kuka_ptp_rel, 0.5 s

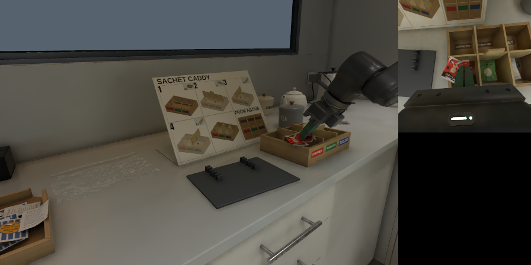R joints -18 16 113 -46 36 82, 514 2 982, 49 -28 -82, -49 -87 0, 1. Torso joints 385. Base. Camera 491 733 1203, 45 -85 -29, -89 -45 -5

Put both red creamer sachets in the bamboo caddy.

PTP_REL {A1 1.45, A2 4.38, A3 4.22, A4 -10.76, A5 -6.21, A6 11.47}
GRIP(2.7)
